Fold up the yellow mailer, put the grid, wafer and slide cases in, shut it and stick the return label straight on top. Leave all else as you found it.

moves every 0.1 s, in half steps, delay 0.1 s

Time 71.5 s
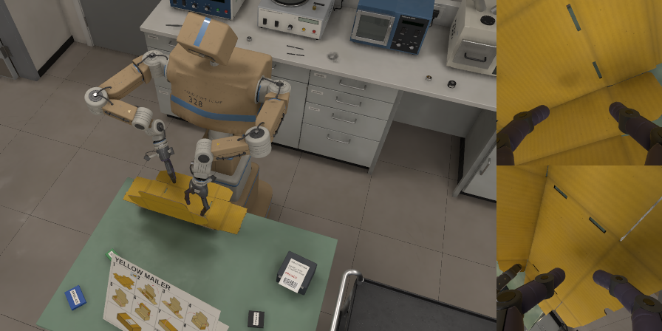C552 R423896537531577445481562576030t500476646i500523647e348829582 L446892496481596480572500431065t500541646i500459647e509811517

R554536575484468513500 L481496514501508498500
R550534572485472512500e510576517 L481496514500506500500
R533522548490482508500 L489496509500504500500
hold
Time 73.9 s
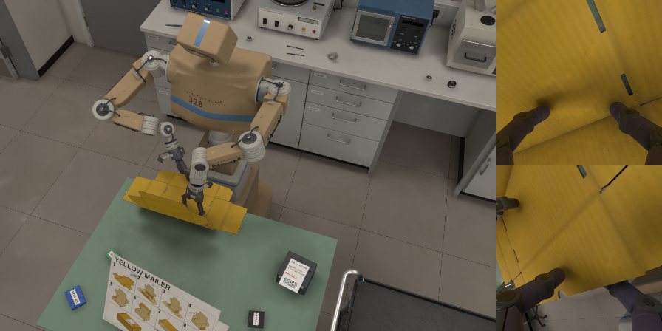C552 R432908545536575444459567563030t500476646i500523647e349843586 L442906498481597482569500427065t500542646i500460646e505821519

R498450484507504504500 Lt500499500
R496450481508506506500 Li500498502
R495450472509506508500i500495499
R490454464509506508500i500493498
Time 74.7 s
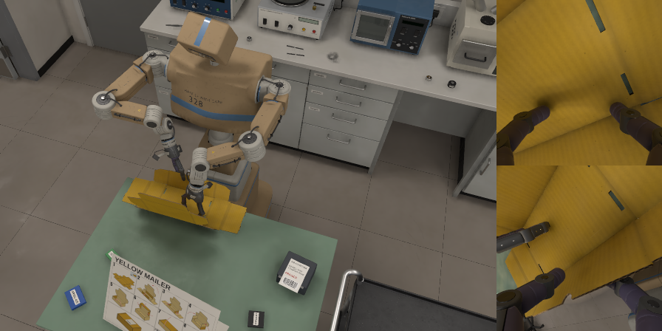C552 R429893535529582451459557571036t500476646i500529648e357822573 L441906498480596482569500428065t500542646i500460646e505821519

R487494448507504504500i500488497
R487504448506504506500i500488497e512490489
R488510453506504506500i500488497
R491512463504504505500i500489497
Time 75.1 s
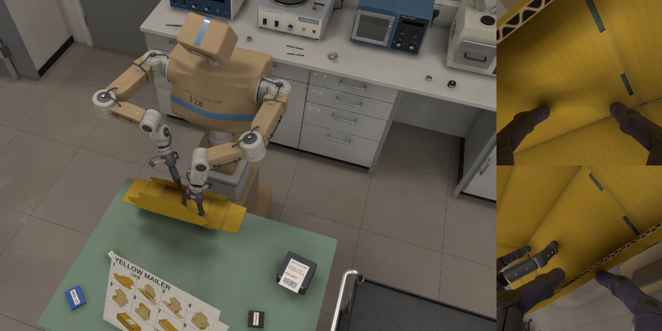C552 R425893524524586456460551576029t500476646i500523646e360819571 L442906498480596482569501428065t500542646i500460646e505821519

R493510474 Lt500499501
Ri500495499 Li500496502
R502496508i500498500
R510484528495498497500i500500501
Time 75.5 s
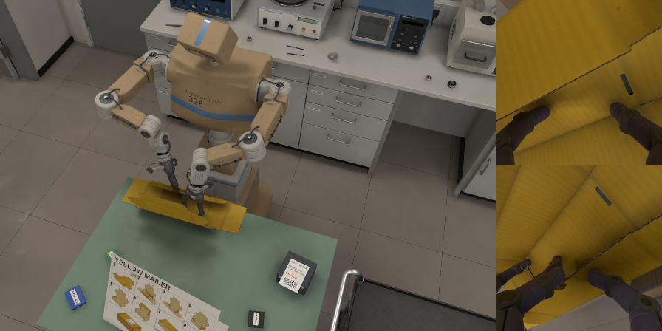C552 R424894520522587457460549578023t500476646i500516644e361819570 L442906498480596482569501428065t500541646i500460647e505821519

R514480543493496496500i500503502
R518484553491494496500i500505502
R516494554491494496500i500506502
R518504556492496494500i500506502
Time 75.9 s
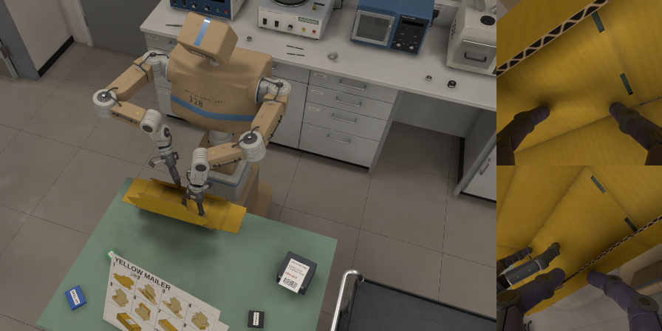C552 R426891527525585454460553575023t500476646i500517645e358819572 L442906498480596482569501428065t500541646i500459647e505821519

R510512557492496494500i500505501
R500516565492494494500
R492512555493496496500 Li500496501
R494506530497498498500
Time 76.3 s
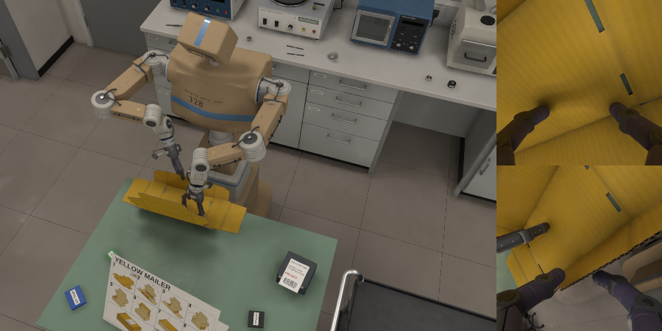C552 R428894540530580449459559569030t500476646i500523647e353825576 L442906498480596482569501428065t500541646i500459647e505821519

R501500510 Li500495501
Lt500499500
hold
R502496501501500498500t500495500i500505500
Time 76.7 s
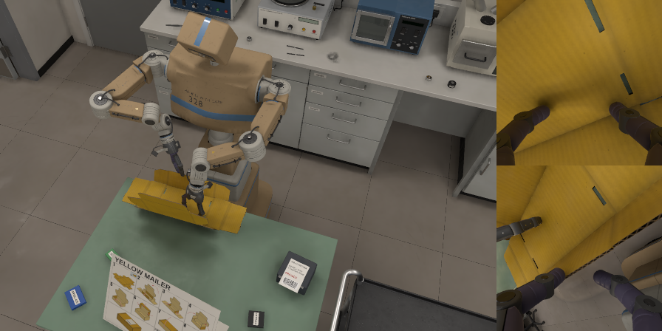C552 R427894542531580448459560569030t500476646i500523647e353825577 L442906498480596482569501428065t500541646i500459647e505821519

R494492506507506490500t500483500i500517500
R487490513515514478500t500483500i500517500
R479488513518518473500
R474490509519518472500 Lt500501500
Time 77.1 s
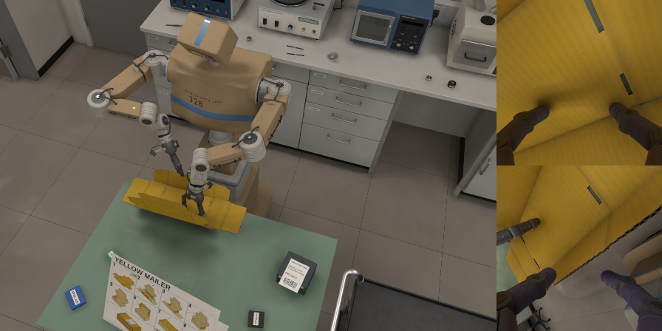C552 R425893544536580451470559575059t500461647i500537647e346826583 L442906498480596482569501428065t500541646i500459647e505821519

R467492502521516473500 Li500495501
R462494499522516474500
R455498499523518472500e458494566
R451500498525518473500e462496564
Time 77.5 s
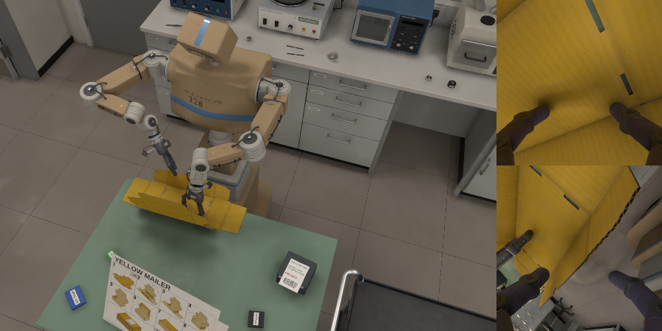C552 R418892544545579458490551586065t500459646i500541647e337827597 L442906498480596482569501428065t500542646i500460646e505821519

R448502499524516475500e472498556
R447506500524516478500
R448510499524516478500 Li500494502
R449514497527516477500
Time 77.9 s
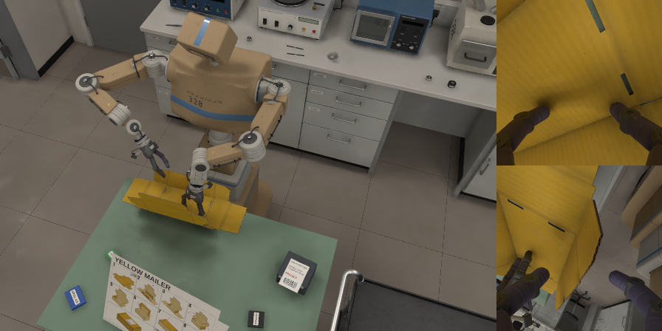C552 R407893544554577466509535593065t500459646i500541647e332827607 L442906498480596482569501428065t500542646i500460646e505821519

R450522495527516477500
R451528494529516478500 Li500493501
R456532490528516480500
R464534485527514482500
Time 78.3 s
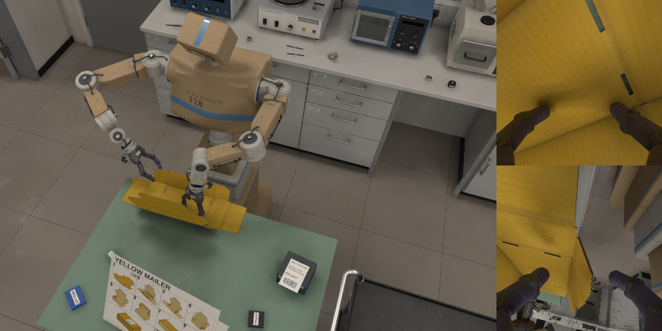C552 R398898544562573473522517596065t500459646i500541647e331828610 L442906498480596482569501428065t500542646i500460647e505821519

R491530482519510489500
R519522479511506495500
R531512475 Li500493502
R526506472
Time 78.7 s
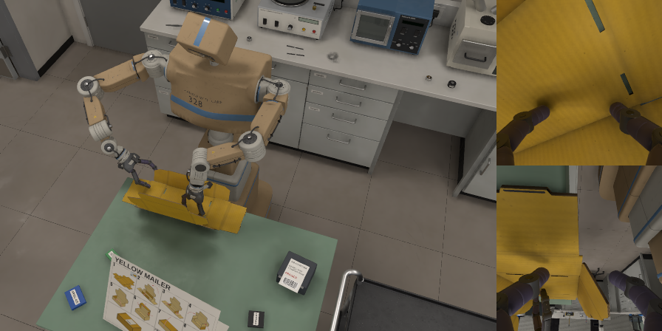C552 R396905539568571478531500595065t500459646i500541647e334833603 L442906498480596482569501428065t500542646i500459646e505821519

R510496463501500503500 Lt500500501i500493502
R495488458
R494480455501500506500 Li500492502
R501476455502500508500
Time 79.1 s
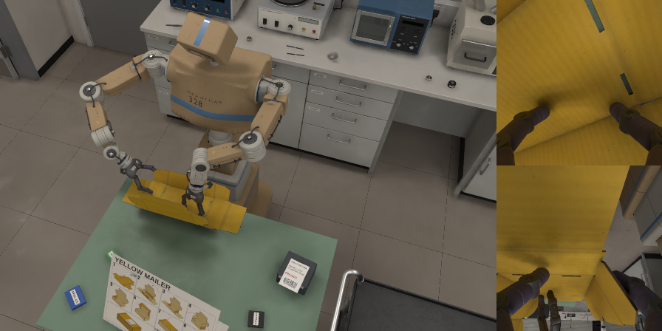C552 R397904533567571479531500595066t500459646i500541647e337832598 L442906498480596482569501428065t500541646i500459647e505821519

R513474456502500511500 Li500492501
R523476458503500514500i500497500
R533480462505500518500
R541484467506502523500
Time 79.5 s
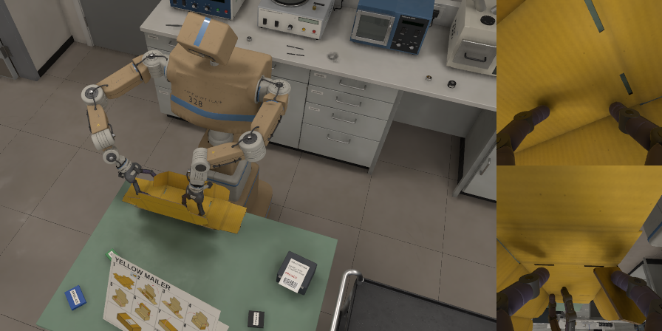C552 R398900524562576481530500595068t500459646i500543647e342829589 L442906498480596482569501428065t500541646i500459647e505821519

R550488476507502526500i500496499 Li500492501
R553492485508500527500 Lt500500499
R555498496508500524500
R554504505505500521500
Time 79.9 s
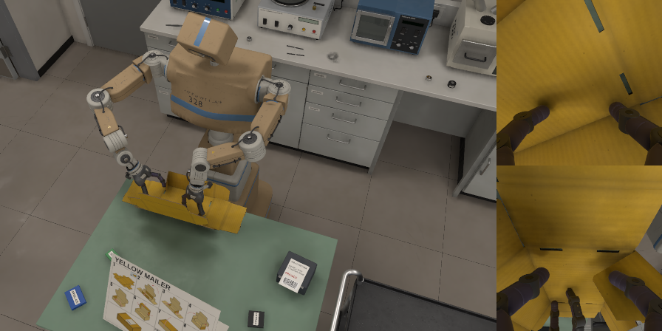C552 R408899518547587485530500595064t500459646i500539646e354822575 L442906498480596482569501428065t500541646i500459646e505821519

R549508514 Lt500501500
R538510516i500501501 L503514507499502497500
R514508514 Lt500501501
R487500505498500496500i500502501
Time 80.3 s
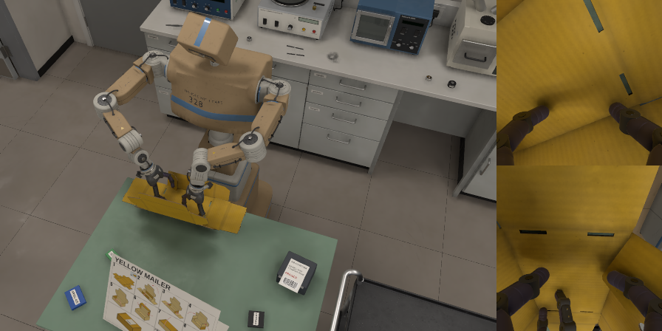C552 R417901520540591487530500595063t500459646i500539646e358823572 L442906498480596483569501428065t500541645i500459646e505821519

R452492496497500491500 Lt500501501
R422488491497500483500i500502500
R406490500494500477500i500502500
R403496507492500473500i500501500e443508556
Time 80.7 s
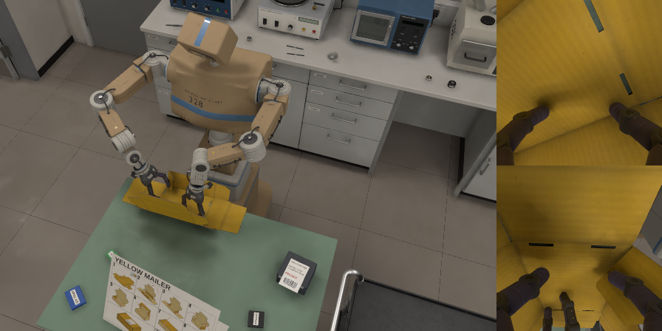C552 R408900519546588486530500595064t500459646i500540647e353824576 L442906498480596482569501428065t500541646i500459646e505821519

R404506510490500472500 Lt500502501
R408510501490500472500
R429516481493500478500
R450518459496502485500
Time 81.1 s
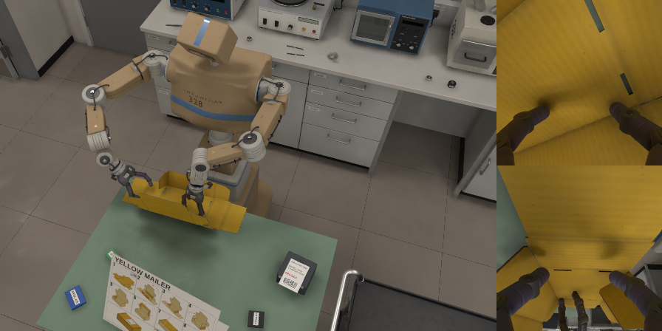C552 R389900520562576480530500595065t500459646i500541647e343826587 L442906498480596482569501428065t500542646i500459646e505821519

R484516448498502492500
R507516447
R530510462 Li500491501
R544504484499500502500
